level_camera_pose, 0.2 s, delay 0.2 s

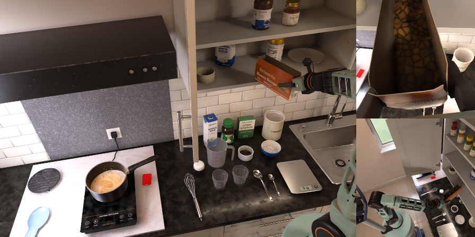R 409 616 979, -40 48 78, 89 -1 46, 54. Camera 2117, -4 62 78, 100 6 0
R602654495460548578589499546054

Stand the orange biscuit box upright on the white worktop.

R605669479443548566576500565052
